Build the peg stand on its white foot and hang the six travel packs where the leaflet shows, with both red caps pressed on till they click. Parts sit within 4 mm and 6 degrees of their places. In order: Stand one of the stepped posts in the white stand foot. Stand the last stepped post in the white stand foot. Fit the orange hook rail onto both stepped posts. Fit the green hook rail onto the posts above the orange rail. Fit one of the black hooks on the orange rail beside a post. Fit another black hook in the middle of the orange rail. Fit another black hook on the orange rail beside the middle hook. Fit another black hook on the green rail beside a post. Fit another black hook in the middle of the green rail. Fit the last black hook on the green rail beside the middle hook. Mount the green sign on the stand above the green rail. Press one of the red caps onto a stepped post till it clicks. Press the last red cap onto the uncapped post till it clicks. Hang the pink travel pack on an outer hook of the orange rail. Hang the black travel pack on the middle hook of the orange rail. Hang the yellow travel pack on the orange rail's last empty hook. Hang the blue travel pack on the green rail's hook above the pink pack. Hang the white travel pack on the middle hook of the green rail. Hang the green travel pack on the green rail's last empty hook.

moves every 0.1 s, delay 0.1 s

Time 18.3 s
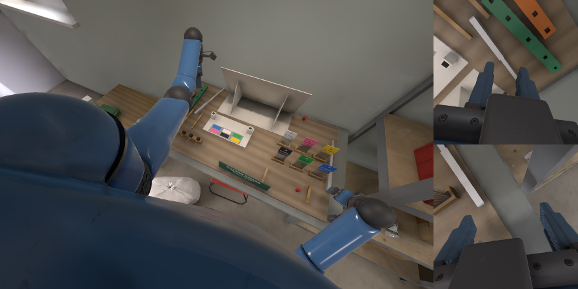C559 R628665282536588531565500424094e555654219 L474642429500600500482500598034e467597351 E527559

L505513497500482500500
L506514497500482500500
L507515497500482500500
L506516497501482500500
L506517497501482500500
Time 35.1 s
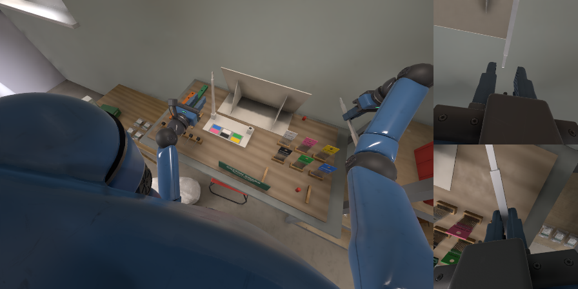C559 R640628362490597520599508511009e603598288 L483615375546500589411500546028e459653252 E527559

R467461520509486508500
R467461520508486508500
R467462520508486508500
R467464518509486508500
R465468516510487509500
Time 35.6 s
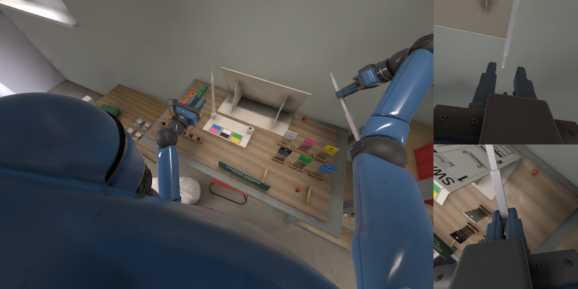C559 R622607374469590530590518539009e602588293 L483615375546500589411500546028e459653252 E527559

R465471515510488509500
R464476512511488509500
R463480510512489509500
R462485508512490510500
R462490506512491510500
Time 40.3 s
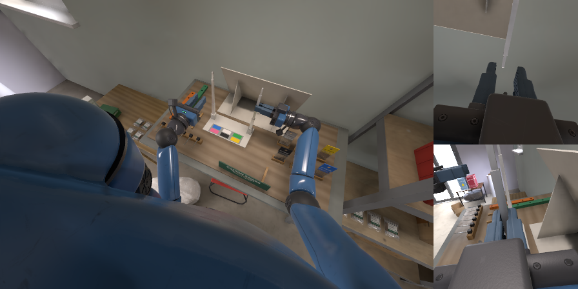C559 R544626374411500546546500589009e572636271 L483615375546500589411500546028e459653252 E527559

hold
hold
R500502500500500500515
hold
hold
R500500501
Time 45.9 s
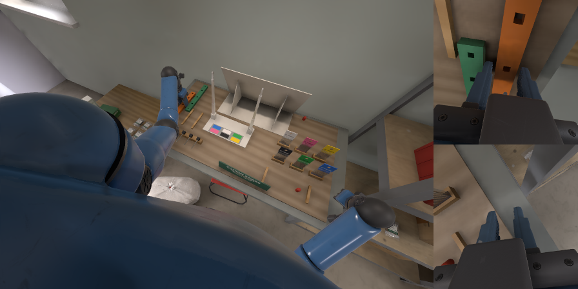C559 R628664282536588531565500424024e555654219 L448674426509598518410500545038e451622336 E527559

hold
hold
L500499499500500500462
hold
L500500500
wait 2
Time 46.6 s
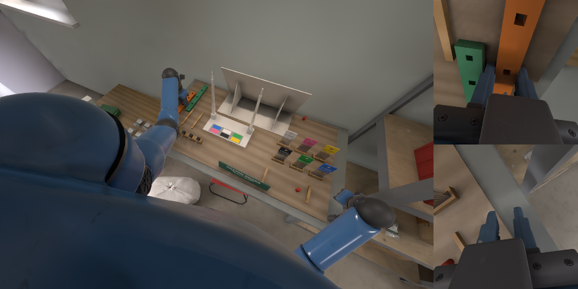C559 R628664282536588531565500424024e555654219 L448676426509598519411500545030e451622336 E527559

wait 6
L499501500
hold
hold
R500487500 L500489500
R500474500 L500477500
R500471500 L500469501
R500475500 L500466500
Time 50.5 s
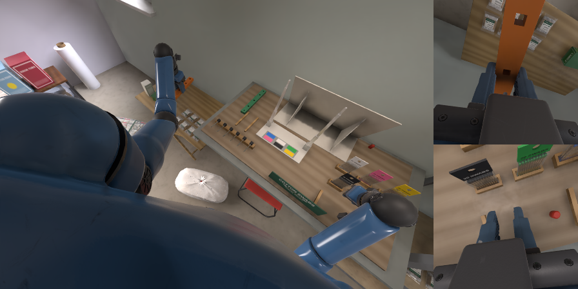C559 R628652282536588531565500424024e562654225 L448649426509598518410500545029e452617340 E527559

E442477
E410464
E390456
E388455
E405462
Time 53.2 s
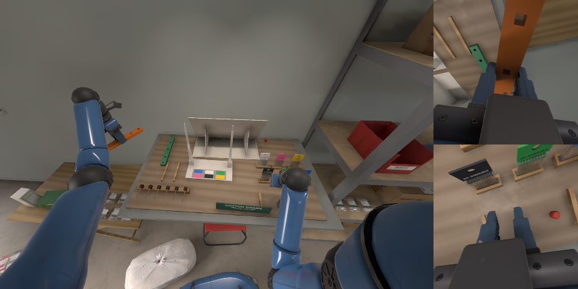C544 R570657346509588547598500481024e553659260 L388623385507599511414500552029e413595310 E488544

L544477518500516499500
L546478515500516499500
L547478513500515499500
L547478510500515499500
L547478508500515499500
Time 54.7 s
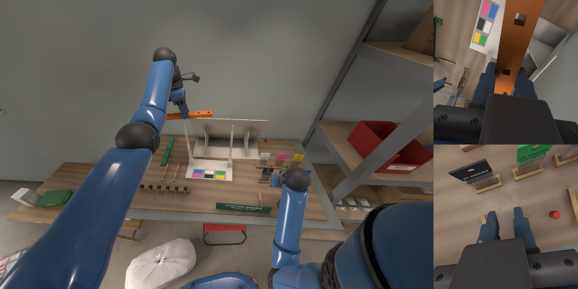C544 R570657346509588547598500481024e553659260 L469597396519598501484502599029e453567320 E488544

L547500490502513499500
L541504491501512498500
L527511494500508498500
L513515497500503499500
L504512499500501500500
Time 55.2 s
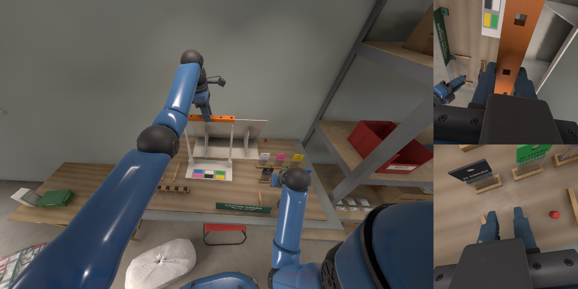C544 R570657346509588547598500481024e553659261 L492599392521598498507500600029e464569319 E488544

hold
hold
hold
hold
hold
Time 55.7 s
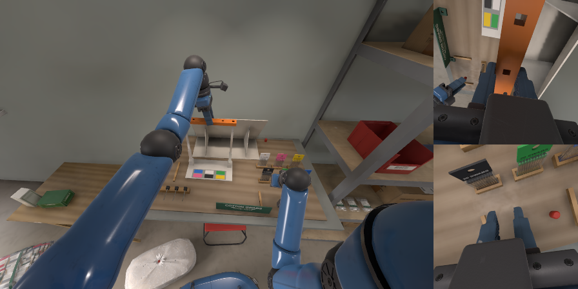C544 R570657346509588547598500481024e553659260 L493602391521598498508500600029e465571319 E488544

L500503502
L501507503
L501509502
L500510500501499500500
L500511500
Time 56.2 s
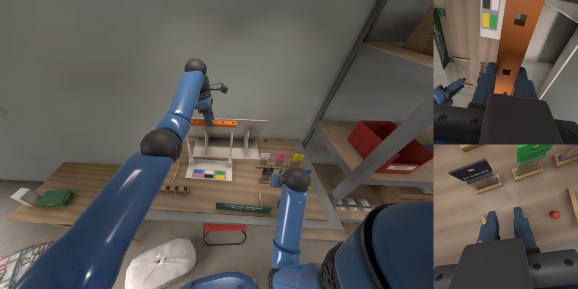C544 R570657346509588547598500481024e553659260 L493606392521598498507500600029e465571319 E488544

L500511500500500500500
L500510500
L500509499
L500506499
hold
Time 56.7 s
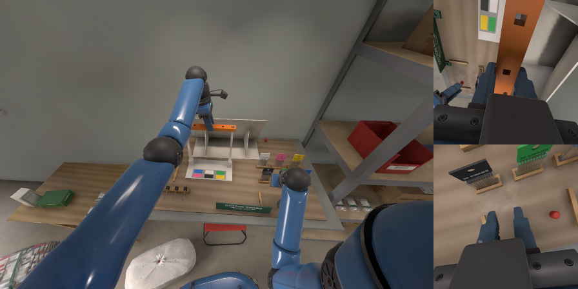C544 R570657346509588547598500481024e553659260 L493611392521598499507500600029e465577318 E488544

hold
hold
hold
L500499500
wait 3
L500500500
L500503500
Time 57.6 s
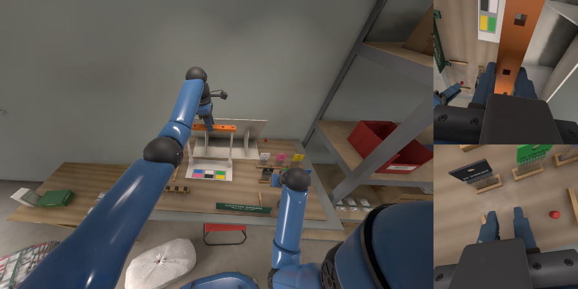C544 R570657346509588547598500481024e553659260 L493612392521598499507500600029e465577318 E488544

L500504500
L500504500
L500504499
L500504499
L500504499
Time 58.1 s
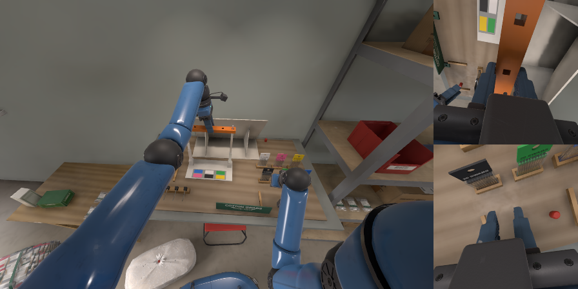C544 R570657346509588547598500481024e553659260 L493614392521598499507500600029e465579318 E488544

L500504500
hold
hold
hold
L500509499
L500520499
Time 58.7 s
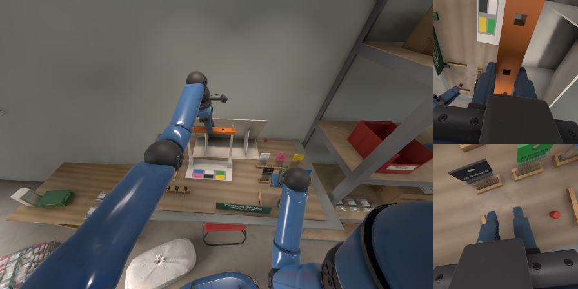C544 R570657346509588547598500481024e553659260 L493615392521598499507500600029e465580318 E488544

L500526500
L500525500
L500525499
L500525499
L500526499
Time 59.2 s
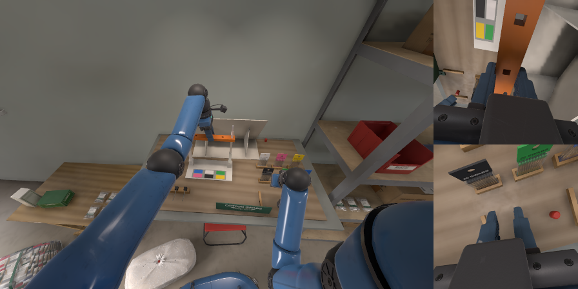C544 R570657346509588547598500481024e553659260 L493628392521598499507500600029e465588316 E488544

L500525500
L500526500
L500525500
L499521499
L499517499
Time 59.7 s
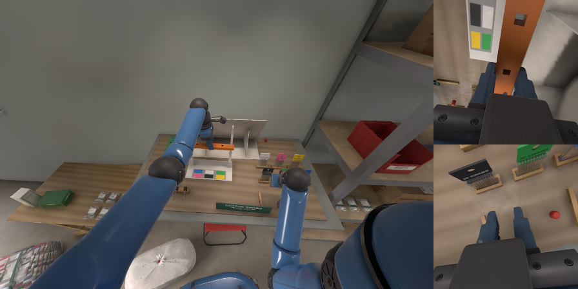C544 R570657346509588547598500481024e553659260 L494643392521598499507500600029e465593315 E488544

L500513500
L500510500
L500505500
hold
hold
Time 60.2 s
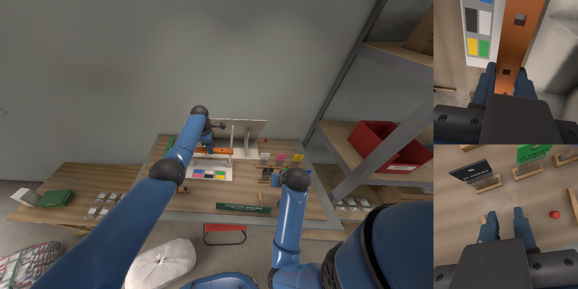C544 R570657346509588547598500481024e553659260 L493650392521598499507500600029e464595315 E488544

L500500499500500500517
hold
hold
hold
L500500500
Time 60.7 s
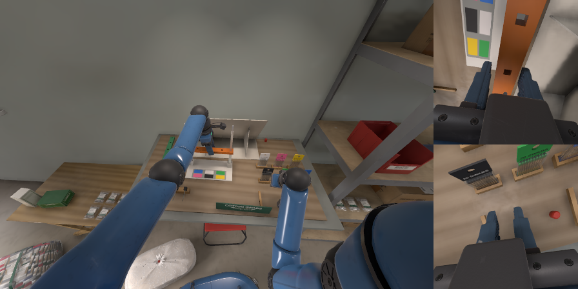C544 R570657346509588547598500481024e553659260 L493650392521598499507500600046e464595314 E488544

hold
hold
hold
L497485500
L494472500
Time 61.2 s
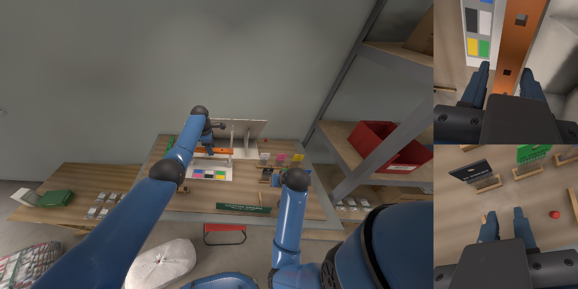C544 R570657346509588547598500481024e553659260 L493649392521598499507500600046e464595315 E488544

L492470497502496499500
L491474493504492497500
L490481488506489496500
L490488486508486496500
L491492484509484495500
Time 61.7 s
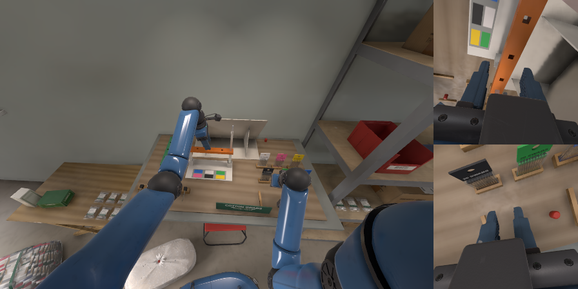C544 R570657346509588547598500481024e553659260 L489635389524597510493492599046e461606311 E488544

L491492484509484495500
L489494485508484495500
L487495487508484495500
L483497489507484496500
L479500492506483496500
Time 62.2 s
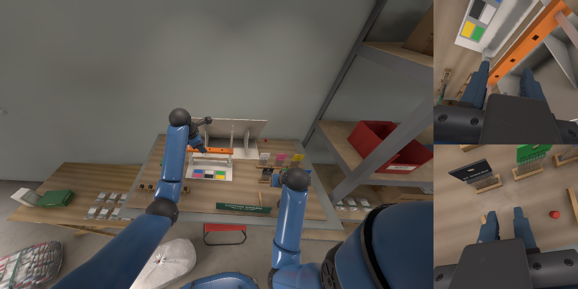C544 R570657346509588547598500481024e553659261 L482632381526590534463477590046e457626299 E488544

L475504495505483496500
L471507498505482496503
L466510502504482496500
L462513505503482497500
L460516507502482497500
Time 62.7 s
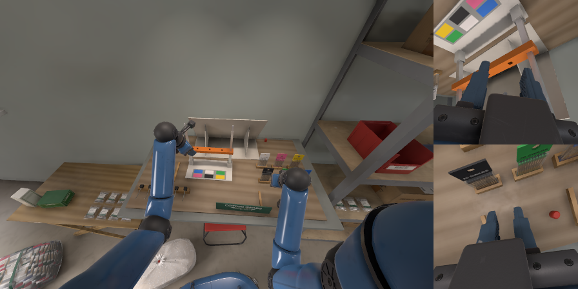C544 R570657346509588547598500481024e553659261 L466635380519585549433474570048e451636290 E488544

L457518510501482496500
L457521513502482496500
L459522516503482495500
L461523520503483494500
L464523523504484493503
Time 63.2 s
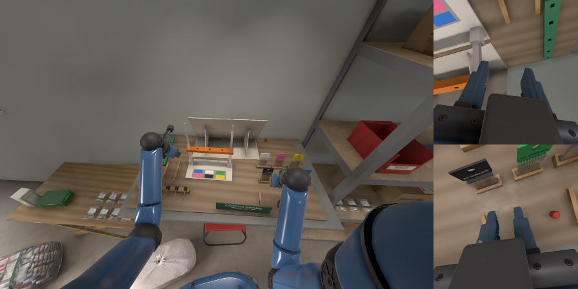C544 R570657346509588547598500481024e553659260 L443647387508582557412479542049e444640285 E488544

L467524526505484492500
L469526529506484491500
L472526532506485490500
L476526533507487490500
L481521529507489492500
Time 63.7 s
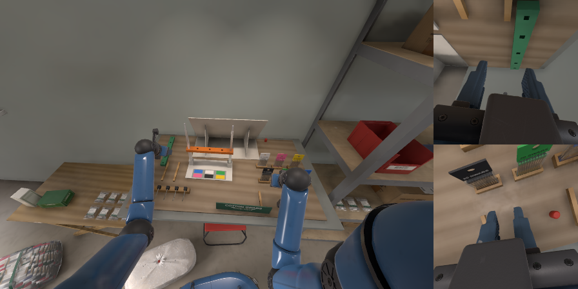C544 R570657346509588547598500481024e553659260 L426661402503575566401493513052e437639287 E488544

L485516522505491494500
L492508513503495496500
hold
hold
hold
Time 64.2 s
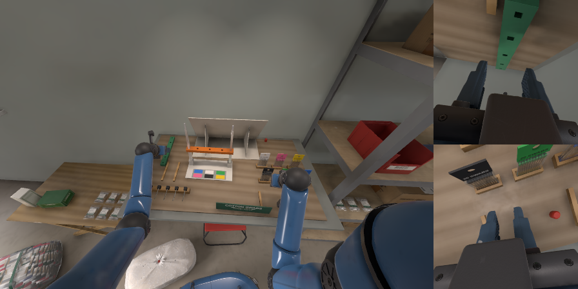C544 R570657346509588547598500481024e553659260 L420667410502571571400500502052e434635291 E488544

hold
hold
hold
L501500501
hold
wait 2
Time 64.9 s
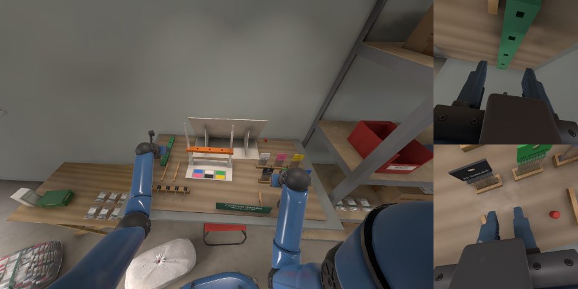C544 R570657346509588547598500481024e553659260 L421667410502571571400500502052e435635291 E488544

L500509509
L500519519
L501523523
L501522523
L501517518
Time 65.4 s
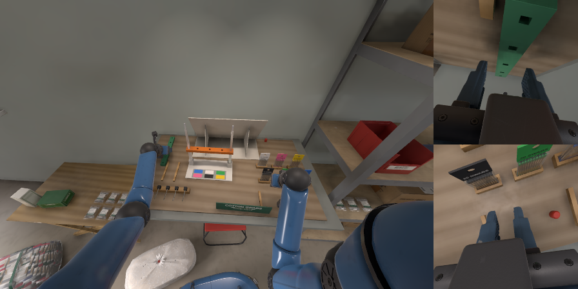C544 R570657346509588547598500481024e553659260 L421675418502571570400500502052e434628297 E488544

L500511512
L500506505
hold
hold
L499499500500500500460
L499499500500500500460
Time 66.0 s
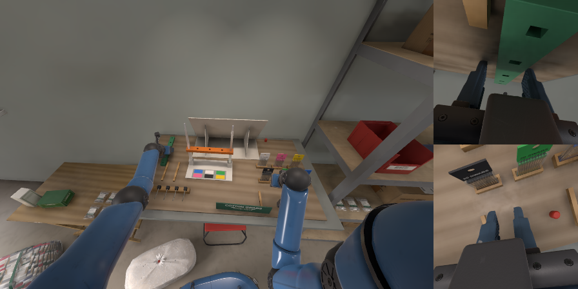C544 R570657346509588547598500481024e553659260 L421679423502571571400500502052e433617305 E488544

L500499500500500500460
L500500500500500500460
L500500500500500500469
hold
hold
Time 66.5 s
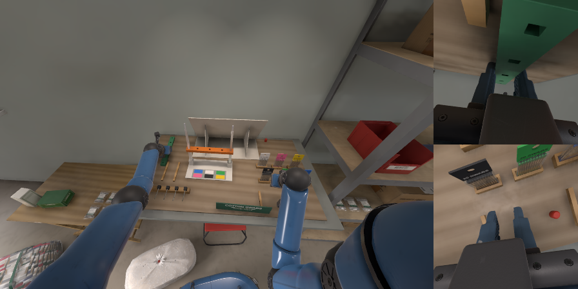C544 R570657346509588547598500481024e553659260 L421679423502571571400500502029e433617305 E488544

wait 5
L500500499
hold
hold
L500488499
L499474499
L499466500501502500500
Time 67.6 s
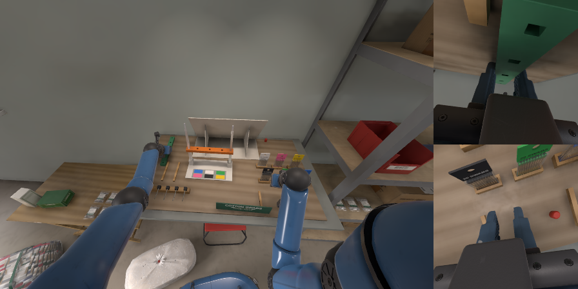C544 R570657346509588547598500481024e553659260 L421678422502571570400500502029e433619304 E488544

L499463499502504499500
L499459497503508496500
L498453496505513495500
L497451496506516494500
L498451495506517493500
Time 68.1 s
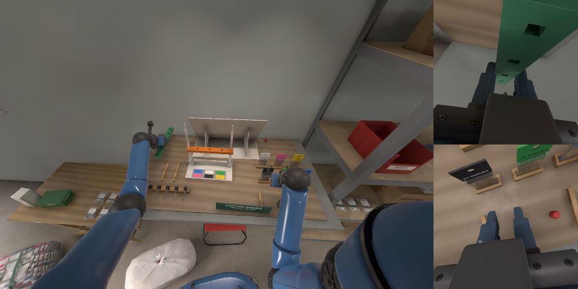C544 R570657346509588547598500481024e553659260 L420656421513567573401504514029e430623301 E488544

L499451494505517494500
L502452492505517495500
L507454491505518495500
L511456489504518496500
L516459487503518497500
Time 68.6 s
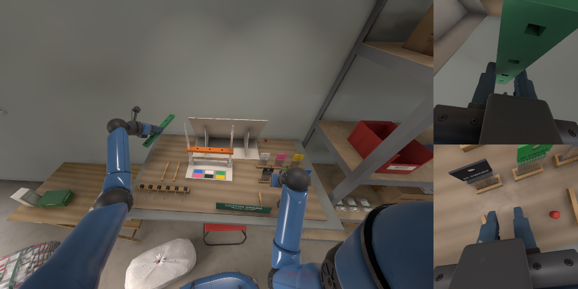C544 R570657346509588547598500481024e553659260 L421631417543557570412511545029e421616303 E488544

L522462485502519498500
L527465484502519499500
L532468483501519500500
L535471481501519501500
L537473480500519502500
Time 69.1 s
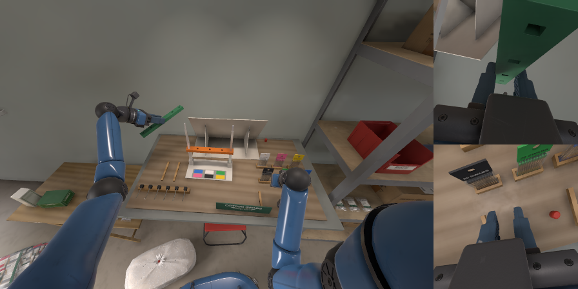C544 R570657346509588547598500481024e553659260 L433611409565554553432510573029e419607307 E488544

L538475480500519503500
L539476481501519503500
L540479483501518503500
L542483485500518504500
L544488487500518505500
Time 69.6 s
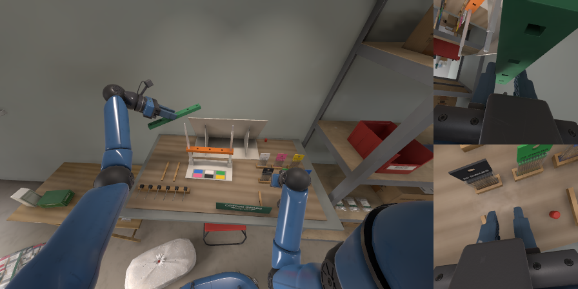C544 R570657346509588547598500481024e553659260 L454598399577557529461506592029e426600313 E488544

L544491489501517506500
L545495491502517506500
L546498493502516506500
L543502494502515507500
L538506495502513506500
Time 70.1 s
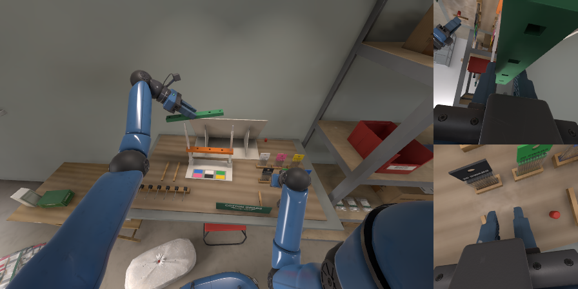C544 R570657346509588547598500481024e553659260 L478594394575566504493502600029e440588318 E488544

L525513496502509504500
L512517498501505502500
L504512500
L500504500
hold
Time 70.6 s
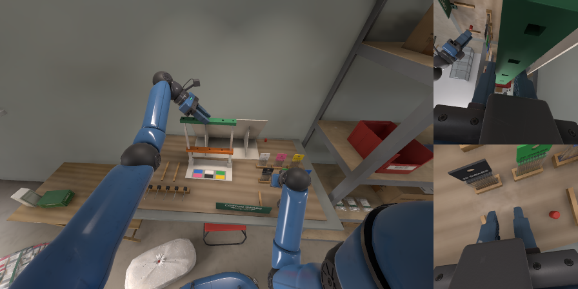C544 R570657346509588547598500481024e553659260 L490601392571571495508500600029e448584319 E488544

hold
hold
hold
L500500500
L500502500
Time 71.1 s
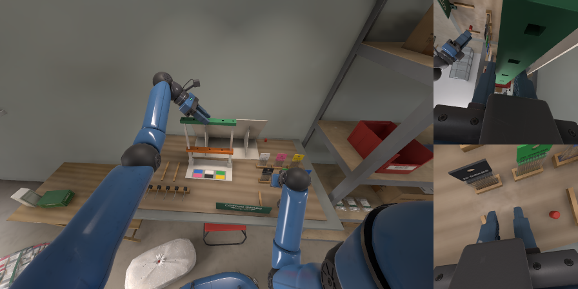C544 R570657346509588547598500481024e553659260 L490601392571571495507500600029e448584319 E488544

L501504500
L501505500
L501505500
L500504500
L500504500
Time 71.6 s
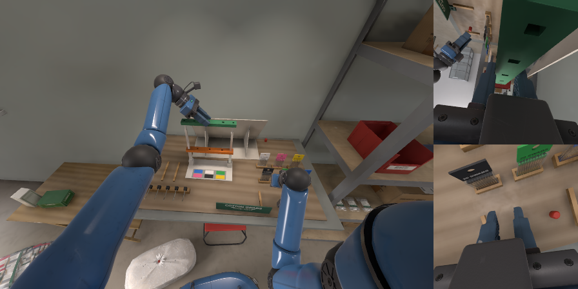C544 R570657346509588547598500481024e553659260 L491604392571571495507500600029e448585319 E488544

L499504500
L500505500
L500505500
L500505499
L500504499
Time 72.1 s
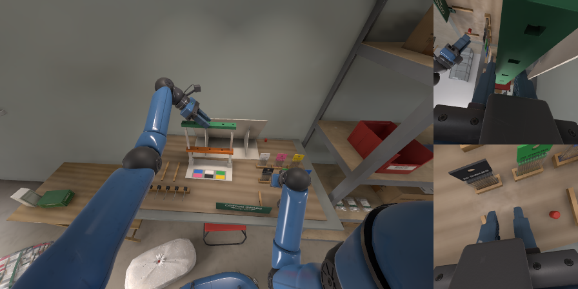C544 R570657346509588547598500481024e553659260 L491606393571571495507500600029e448587319 E488544

L500504499
L500504500
L500505500
L500505499
L500504499
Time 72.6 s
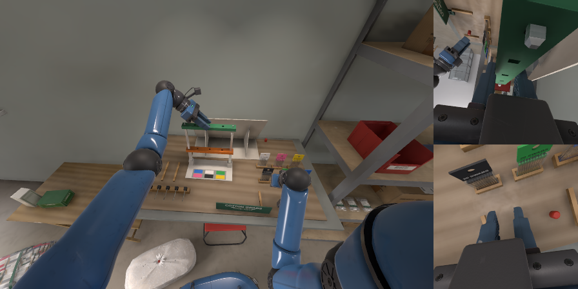C544 R570657346509588547598500481024e553659260 L491609392571571495507500600029e448589318 E488544

L500504500
L500505500
L500505499
L500503499
hold
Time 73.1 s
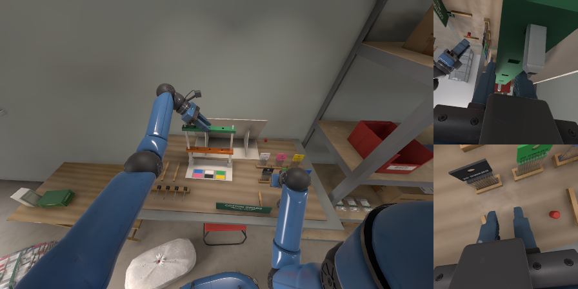C544 R570657346509588547598500481024e553659260 L491612392571571495507500600029e448590318 E488544

L500501500
hold
hold
L500501500500500500517
hold
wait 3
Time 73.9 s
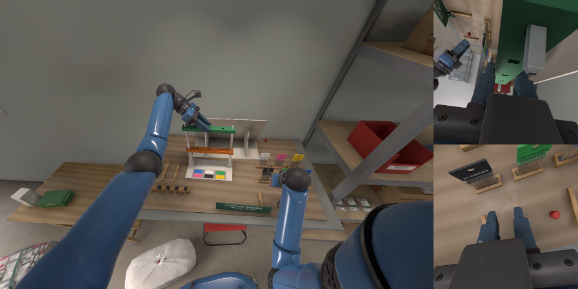C544 R570657346509588547598500481024e553659261 L491612392571571495507500600038e448591318 E488544

hold
hold
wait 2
L490491501
L482482501
L479479501
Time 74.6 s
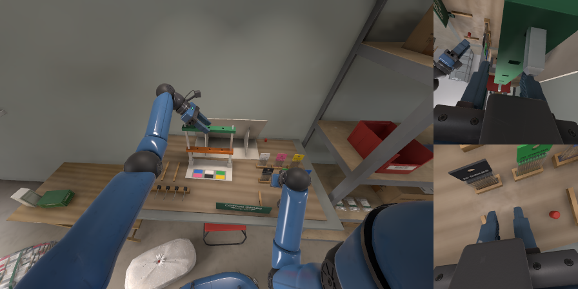C544 R570657346509588547598500481024e553659260 L489611393571571495507500600046e447590318 E488544

L482481501
L489488500
hold
hold
hold
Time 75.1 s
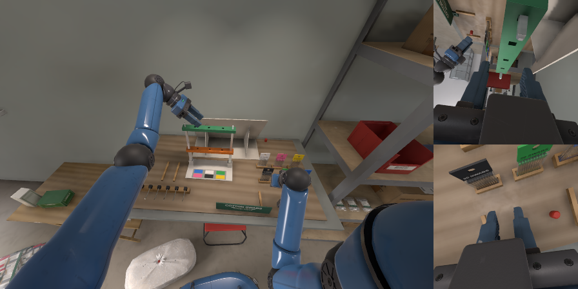C544 R570657346509588547598500481024e553659261 L482603393571571495507500600046e443584319 E488544

L500500500
R500498500 L500498500
R500494500e500494500 L500494500e500494500
R500488500e500487499 L500488500e500488500
R500482499e500481499 L500481499e500482500
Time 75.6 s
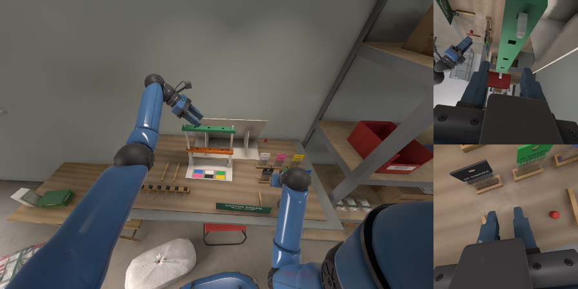C544 R570657346509588547598500481024e553659261 L482603393571571495507500600046e443584319 E488544

R500477499e500479501 L500477499e500479500
R500472499e501478505 L500473499e500475501
R500475500e501479503 L500475500e500476500
R500479500e500480500 L500479500e500479500
R500480500e500480500 L500480500e500480500
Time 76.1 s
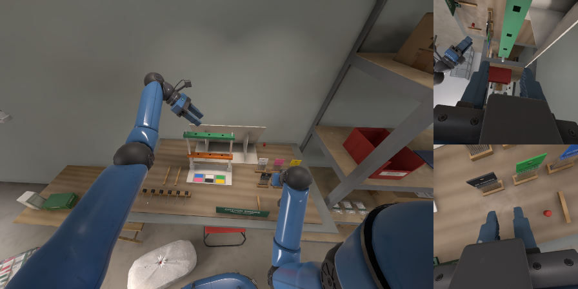C544 R570655346509588547598500481024e553659262 L482602393571571495507500600046e443583319 E488544

R500480500e500480500 L500479500e500480500
R500479500e500480500 L500479500e500479500
R500479500e500480500 L500479499e500480500
R500480500e500480499 L500479499e500480500
R500481500e500480499 L500480500e500480500
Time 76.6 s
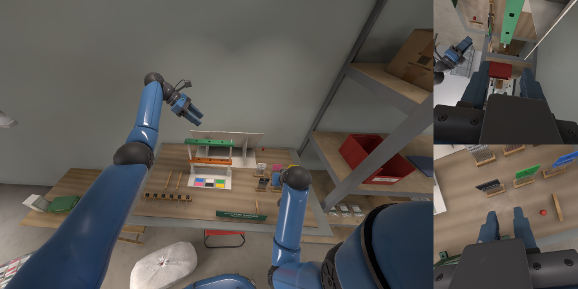C544 R570655346509588547598500481024e553659262 L482601393571571495507500600046e443583319 E488544

R500481499e500480499 L500481500e500480500
R500480499e500480500 L500480500e500480500
R500480500e500480500 L500480500e500481500
R500481500e500480499 L500482499e500482500
R500485500e499480495 L500485499e500484499
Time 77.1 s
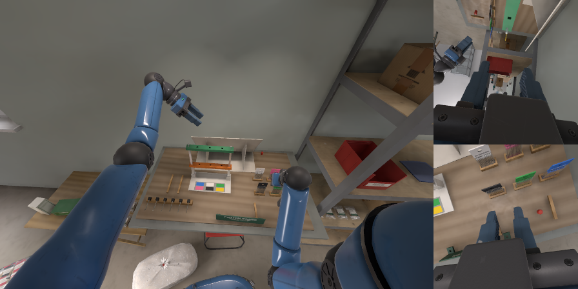C544 R570656346509588547598500481024e553659262 L482602393571571495507500600046e443583319 E488544

R500491500e499486495 L500491500e500489499
R500497499
hold
hold
hold
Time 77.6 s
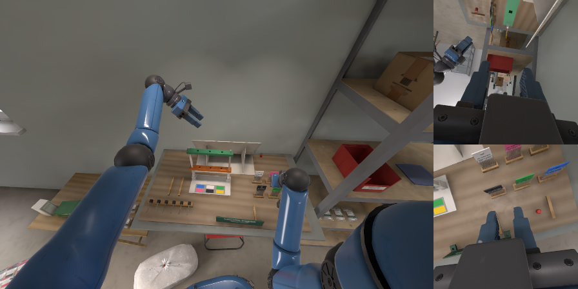C544 R570658346509588547598500481024e553659260 L482604393571571495507500600046e443584319 E488544

hold
L490507500504502502500
L478517501508504504500
L470526501511505506500
L466531500513507508500
